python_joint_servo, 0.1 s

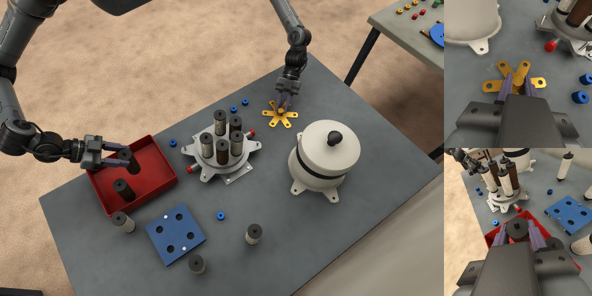R joints -22 48 23 107 -68 14 27, 395 -342 183, 44 73 -52, 86 -51 0, 42. L joints 16 48 -37 77 -39 14 26, 515 267 30, 44 -69 -57, -84 -54 0, 25. Torso joints 484. Base. Camera 913 -360 994, -38 30 -88, 63 78 -1
right.servo_j([-0.388, 0.841, 0.395, 1.874, -1.186, 0.239, 0.475])
right.gripper.move(0.042)
left.servo_j([0.281, 0.844, -0.644, 1.345, -0.678, 0.245, 0.451])
left.gripper.move(0.025)
torso.move(0.484)
base.move(0.000, 0.000, 0.000)

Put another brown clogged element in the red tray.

right.servo_j([-0.375, 0.826, 0.323, 1.789, -1.152, 0.238, 0.384])
right.gripper.move(0.033)
left.servo_j([0.284, 0.841, -0.646, 1.342, -0.680, 0.242, 0.452])
left.gripper.move(0.000)
